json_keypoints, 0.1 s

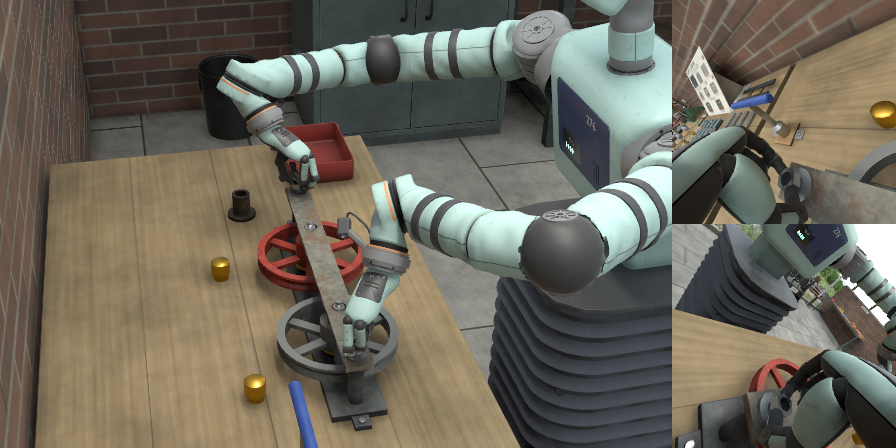R 516 -217 102, -4 10 -99, -61 78 10, 7, tips 15 24 90, 15 50 91, 6 37 53. L 515 227 105, 4 -1 -100, -55 -84 -1, 8, tips 15 -24 91, 15 -51 92, 6 -38 52. Base. Camera 767 1246 970, -18 -83 -53, -98 21 0
{"right": {"points": [520.4, -229.3, 221.8, 524.3, -228.1, 101.1, 507.7, -206.9, 103.8], "thumb": [15.4, 24.3, 90.3], "index": [15.0, 50.5, 91.5], "middle": [5.5, 37.4, 52.8]}, "left": {"points": [510.4, 228.4, 225.2, 507.1, 215.6, 105.1, 522.3, 238.8, 105.4], "thumb": [14.7, -24.1, 90.7], "index": [14.8, -51.2, 92.4], "middle": [5.6, -37.6, 52.3]}, "base": [0.0, 0.0, 0.000]}

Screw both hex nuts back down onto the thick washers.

{"right": {"points": [520.0, -229.0, 220.8, 521.7, -225.1, 100.5, 509.5, -209.5, 102.4], "thumb": [15.2, 29.3, 88.1], "index": [16.9, 41.5, 86.9], "middle": [5.5, 37.4, 52.7]}, "left": {"points": [510.7, 228.4, 223.0, 509.5, 218.8, 103.0, 520.4, 235.6, 103.2], "thumb": [14.8, -30.4, 87.4], "index": [16.8, -41.1, 86.4], "middle": [5.6, -37.7, 52.2]}, "base": [-0.1, 0.1, 0.000]}
